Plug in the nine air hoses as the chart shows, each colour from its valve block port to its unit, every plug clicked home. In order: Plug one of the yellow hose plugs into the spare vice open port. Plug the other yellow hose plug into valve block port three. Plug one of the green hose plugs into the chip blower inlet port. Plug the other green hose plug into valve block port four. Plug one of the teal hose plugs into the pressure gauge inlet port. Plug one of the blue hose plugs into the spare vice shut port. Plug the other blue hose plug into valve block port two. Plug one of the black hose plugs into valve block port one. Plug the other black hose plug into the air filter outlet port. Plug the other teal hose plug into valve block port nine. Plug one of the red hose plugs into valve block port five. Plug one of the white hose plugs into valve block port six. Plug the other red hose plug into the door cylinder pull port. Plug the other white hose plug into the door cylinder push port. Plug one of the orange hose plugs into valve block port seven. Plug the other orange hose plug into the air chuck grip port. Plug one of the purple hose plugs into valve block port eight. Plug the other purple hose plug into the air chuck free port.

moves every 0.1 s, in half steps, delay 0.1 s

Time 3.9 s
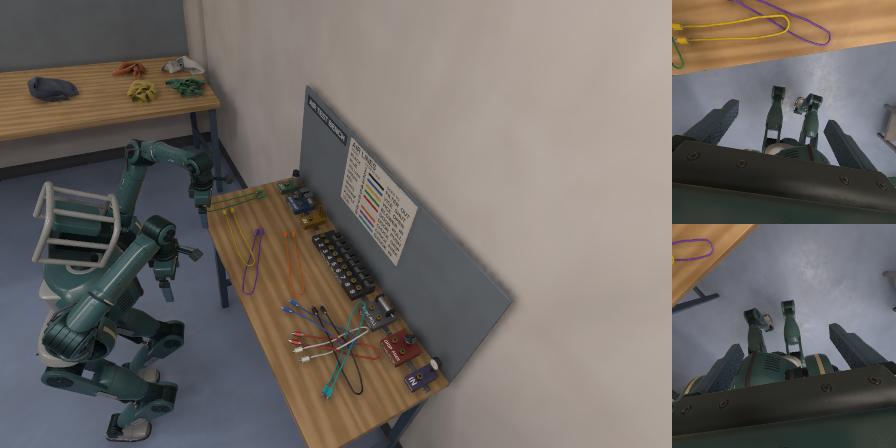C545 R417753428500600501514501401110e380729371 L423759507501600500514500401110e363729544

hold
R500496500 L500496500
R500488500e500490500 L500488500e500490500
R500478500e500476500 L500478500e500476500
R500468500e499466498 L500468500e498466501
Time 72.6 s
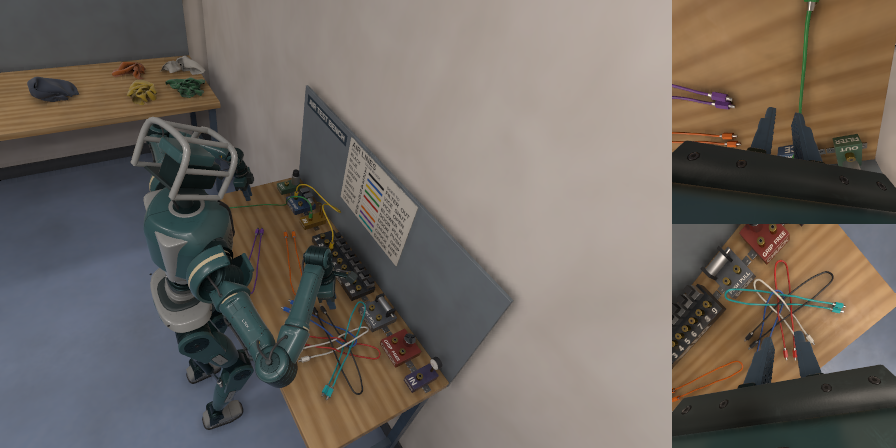C545 R534770432530596499497500400027e497741366 L446816596526597499507499600022e358746597

B500522500
B500528500
B500531500
B501531500
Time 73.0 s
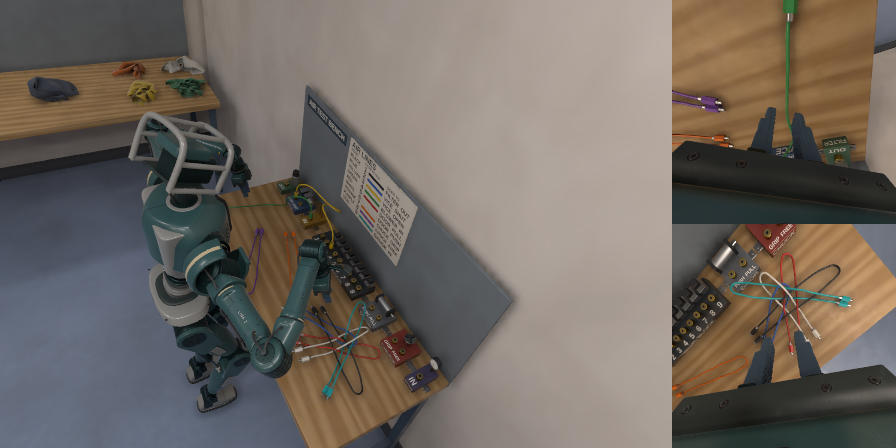C545 R530770440529596499497500400027e493742373 L442816603525597499507499600022e354746604

B501529500
B500524500
B500517500
B500510500
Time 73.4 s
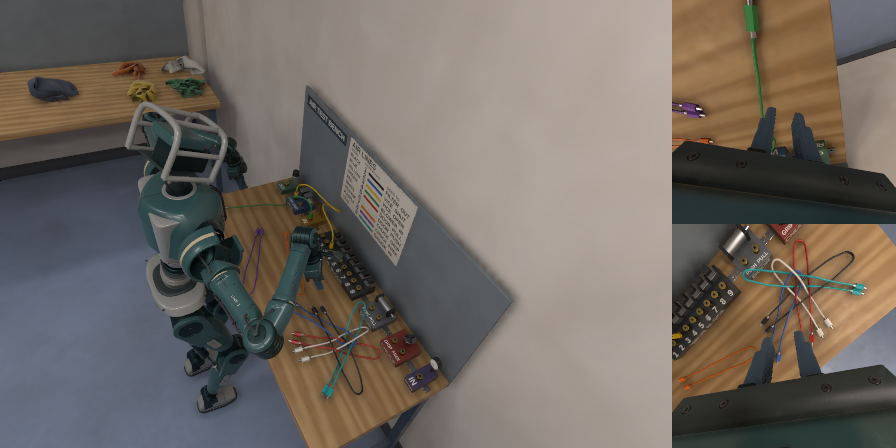C545 R524770451530596499497499400027e487741384 L435816614526597498507500600022e348746615

L502498499500500500500
L502500499
hold
hold
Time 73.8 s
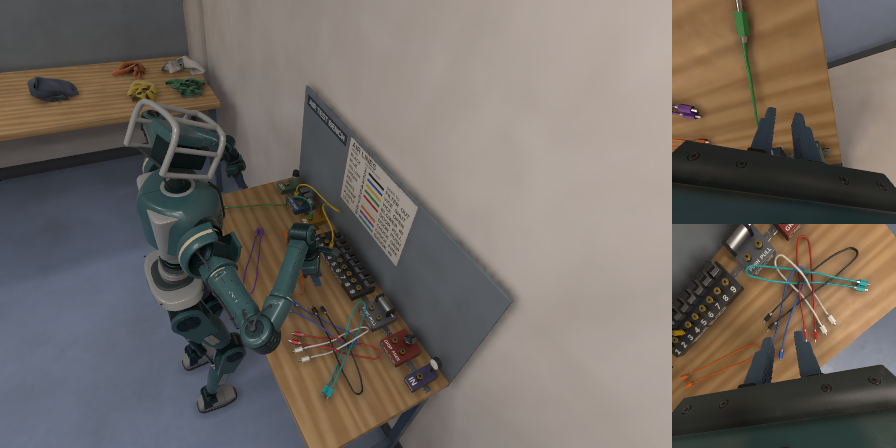C545 R523770453530596499497500400027e485741386 L434816616526597498507500600022e347746617

hold
L501496497499512498505
L504490489500526496500
L505484487499540492500
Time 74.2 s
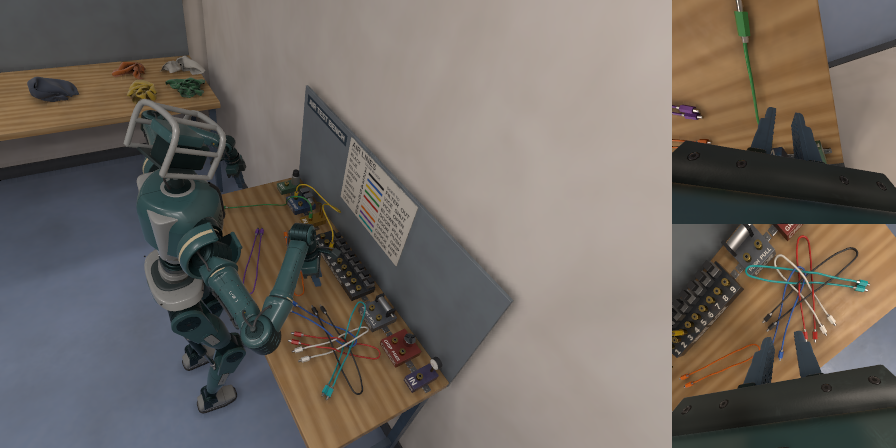C545 R523770453530596499497500400027e485741386 L434815616526597497511500599022e346746617

L506482484496548491500
L505484482496552491500
L506486480496554491500
L506486480494554492500
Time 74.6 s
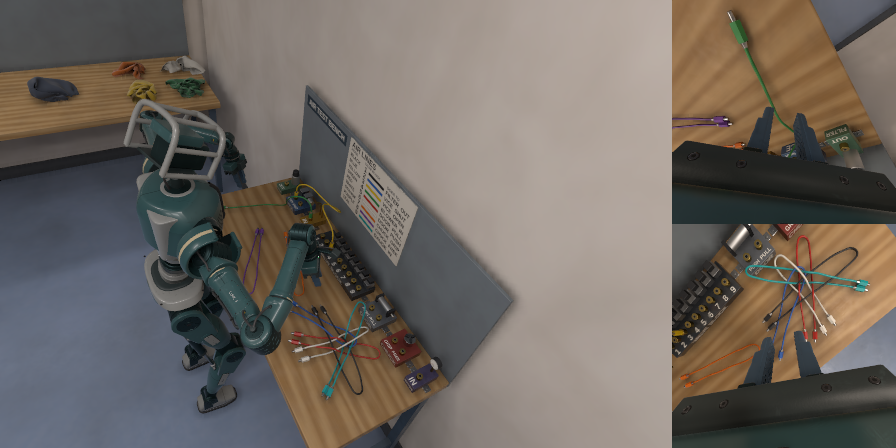C545 R523770453530596499497500400027e485741386 L435812612529595487543500590027e345746616

L505488482492554492500
L503490483492554492500
L503492481493554494500
L503494481493554494500
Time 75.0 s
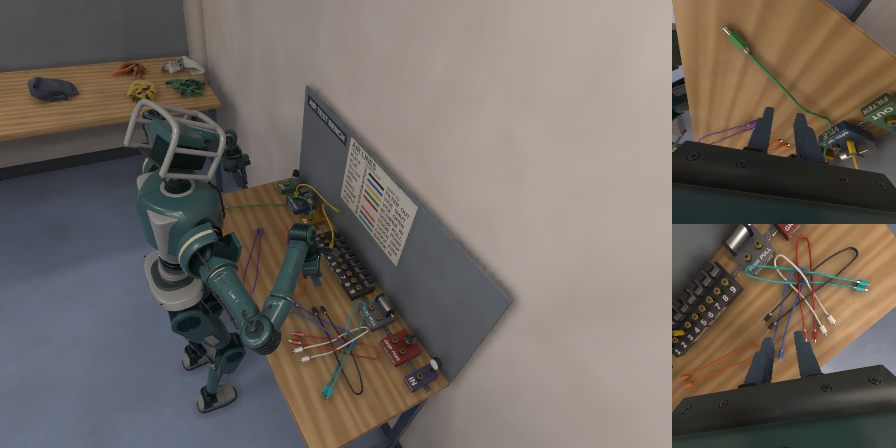C545 R523770453530596499497500400027e485741386 L436809608526592471575500566027e349746618

L503496483491554495500
L502498484489554496500
L502500484490554498500e544488515
Re499498498 L500502485490554498500e549486516
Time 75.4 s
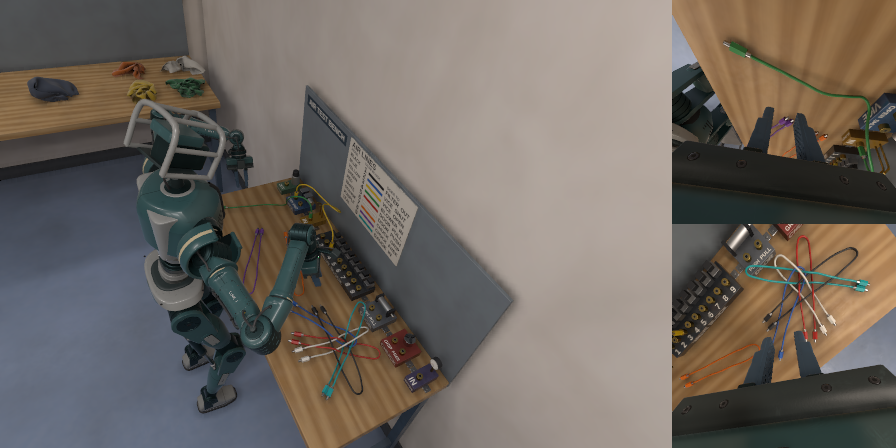C545 R523770453530596499497500400027e485741386 L437808605514589457595500531027e356744621

L498502486491552500500
L499502487491554500500
L499504487491554500500
L498508490490552502500
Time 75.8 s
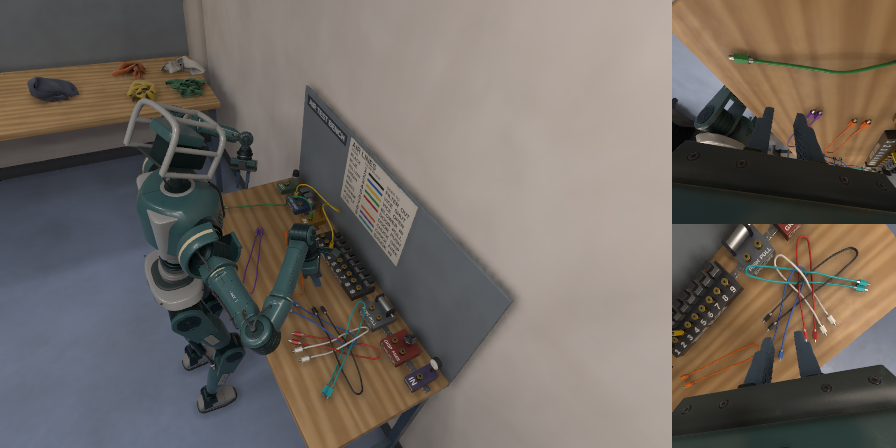C545 R523770453530596499497500400027e485741386 L437809601495586449600500490027e367742624

L496508491491552504500
L496508491491554504500e561496504
L495510493493554503500e560496502
L496512495493554505500e561498499
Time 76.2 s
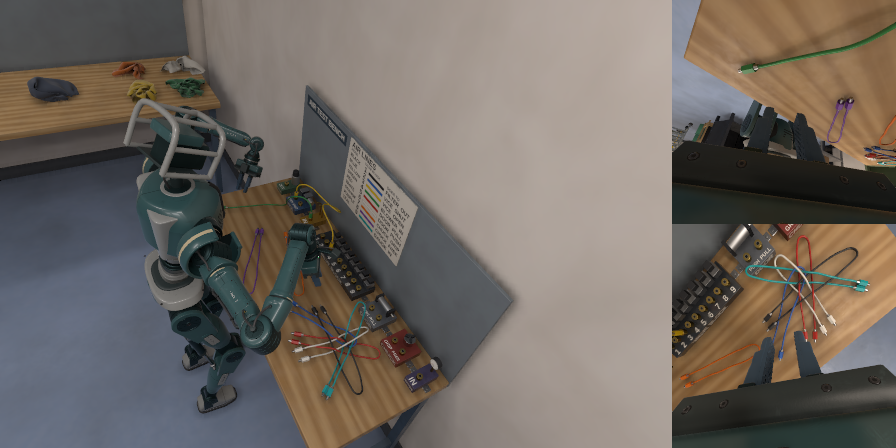C545 R523770453530596499497500400027e485741386 L436811599473582449588500452027e380742626

L494512496492554506500
L494514496492552508500
L495514498494552507500
L495516498496554506500
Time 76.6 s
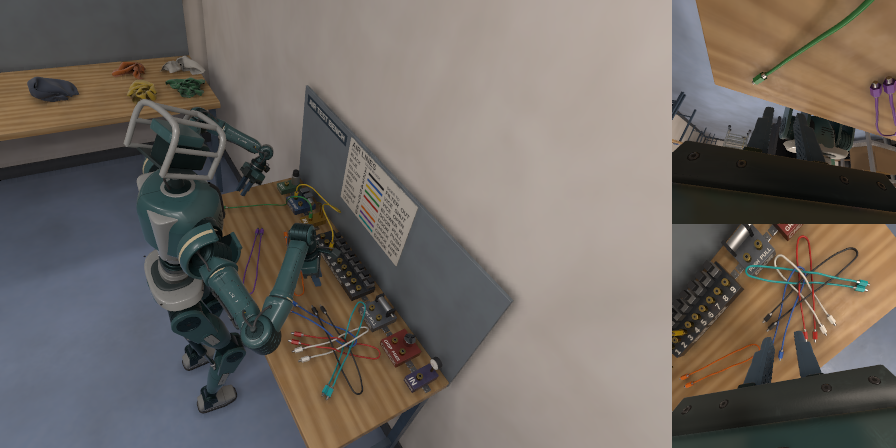C545 R523770453530596499497500400027e486742386 L435813598451578461562500421027e392743625

L494516501497554508500
L492518501498554510500
L494518501497550508500e547502488
L493520499498538505500
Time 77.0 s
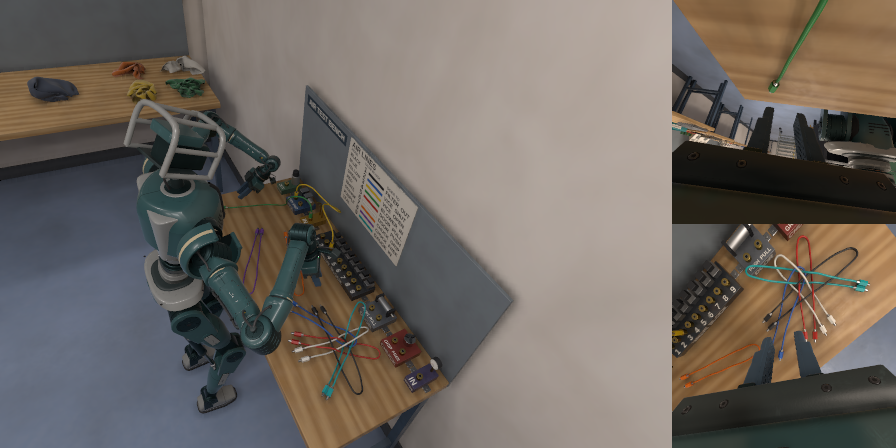C545 R523770453530596499497500400027e486742386 L434817598434573483526500403027e403745623

L493520499500526504500
L495514498
L500504500500504500500
hold
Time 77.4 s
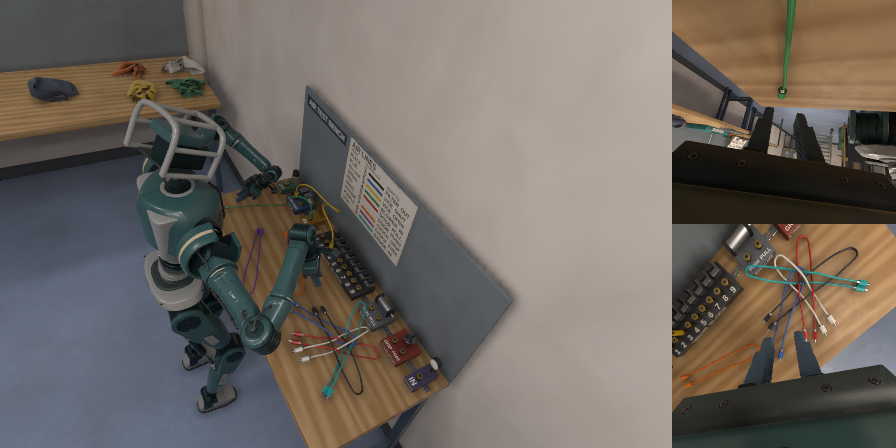C545 R523770453530596499497500400027e485741386 L432821598429570496505500400027e409746621

hold
L476510500500496500500
L450522500500494500500
L435532502500492500500
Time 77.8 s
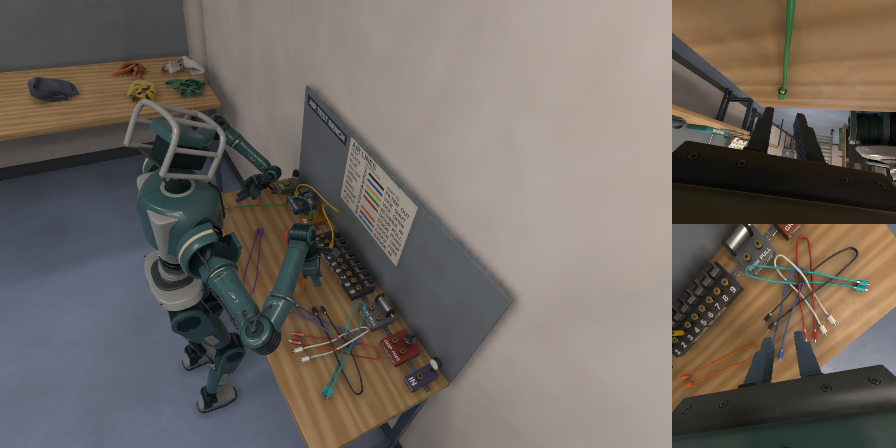C545 R523770453529596499497500400027e485741386 L431821598429571496505500400027e407746622

L435538501499490498500
L445542500501490497500
L461544500502490499500
L478540501
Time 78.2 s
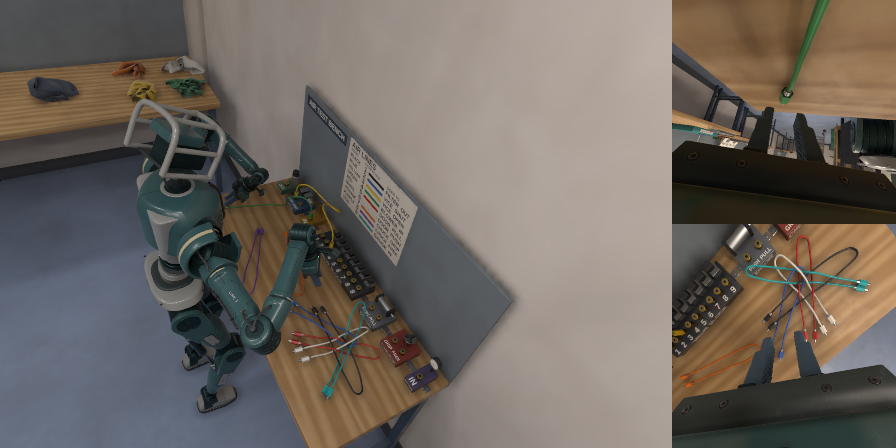C545 R523770453530596499497500400027e485741386 L417829598431572491512500401027e396749624

L494532501
L500524500
L502518499
hold
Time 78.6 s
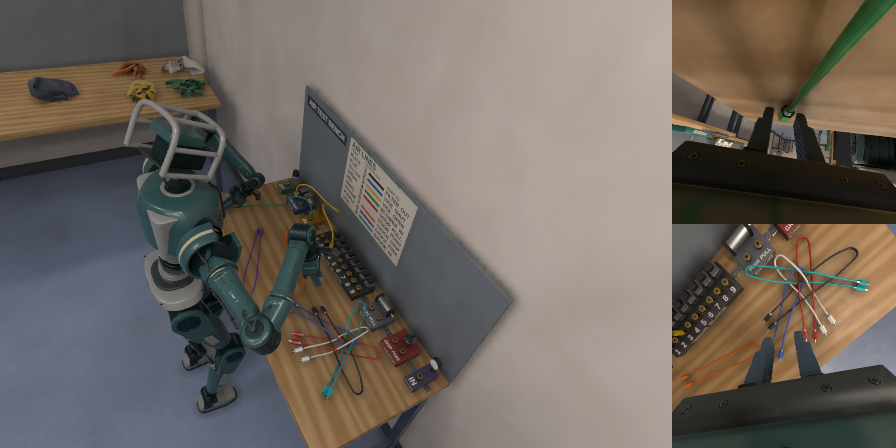C545 R523770453530596499497500400027e485741386 L415837598431571490515500401027e396753624

L500506500499500498473
hold
hold
hold
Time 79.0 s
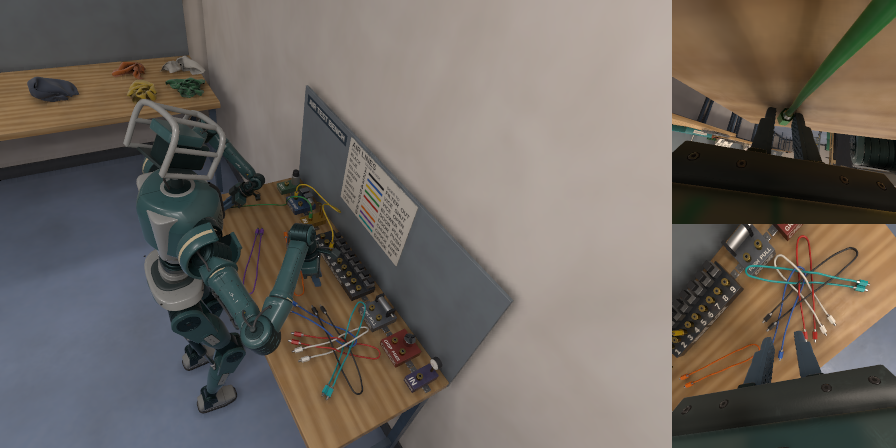C545 R523770453530596499497500400027e485741386 L415837598430571490515500401018e396753624

hold
hold
L499482498
L503456497498500496500e483472505
L516428486501500488500e475458507
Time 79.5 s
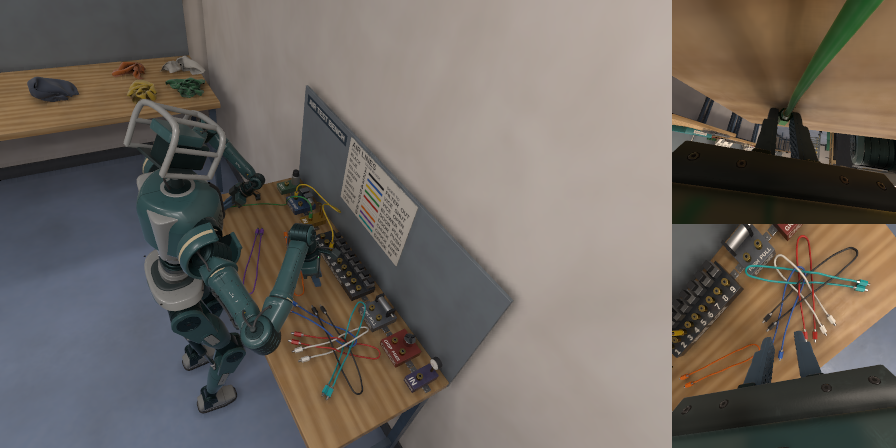C545 R523770453529596499497500400027e485742386 L415836598431571490514500401016e396753624

L530414469504500481500e475454507
L543412455504498474500
L553420448505498472500
L563432444506498469500
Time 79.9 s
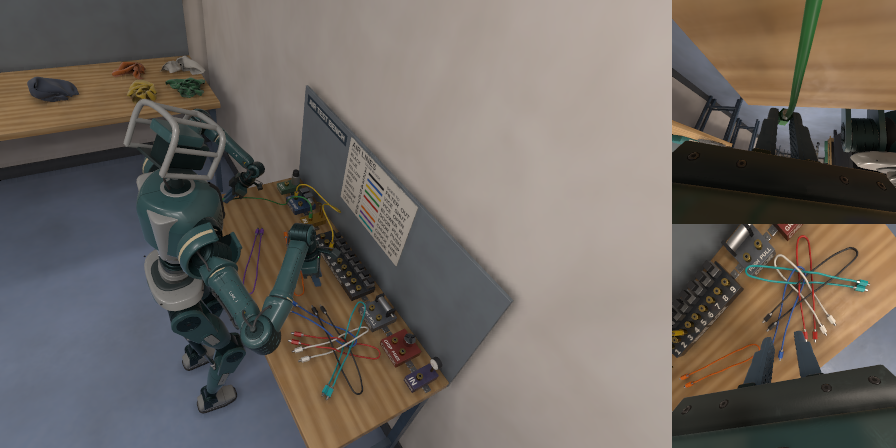C545 R523770453530596499497500400027e485741386 L421819592442581491515500401016e391743625

L569442439505500467500
L574450434503500468500e545466489
L577458431503498468500
L582464429505498467500
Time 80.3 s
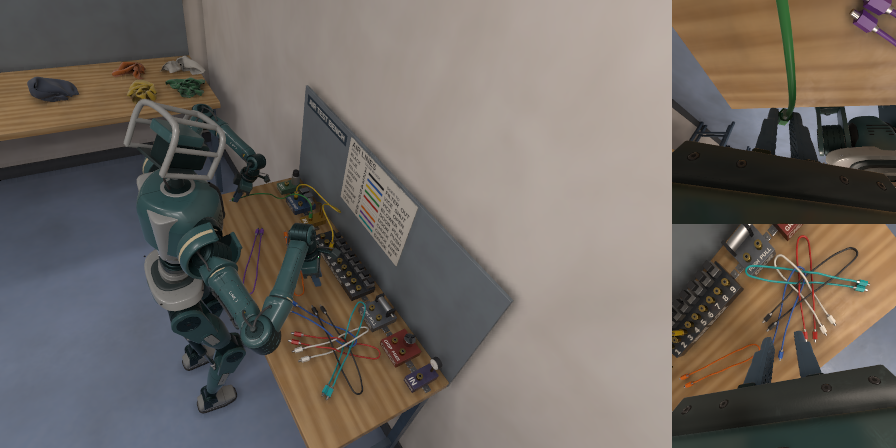C545 R523770453530596499497500400027e486742386 L435806579462593495515501401016e396737624

L584472428505500467500
L584478428505500467500
L585482425505498467500e576476464
L588486426505498467500e577476457
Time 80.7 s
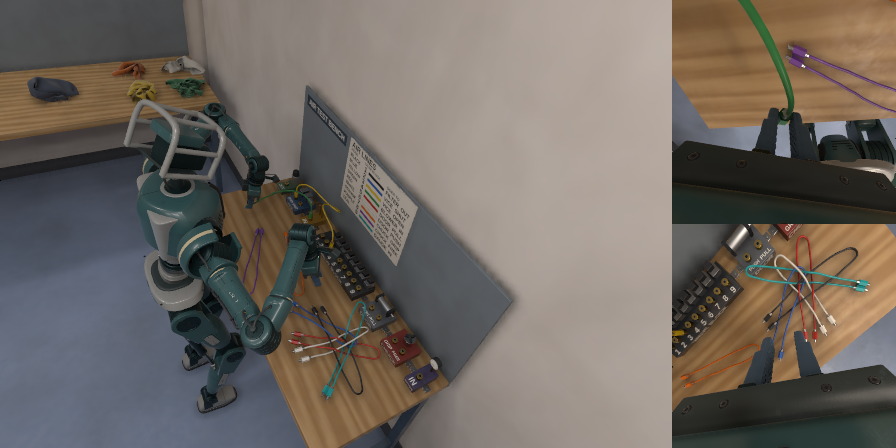C545 R523770453530596499497500400027e486742386 L453799563486599499516501401016e411732619

L590490427504500465500e575480452
L591494429504500465500
L594496432504500465500
L598500435507500466500
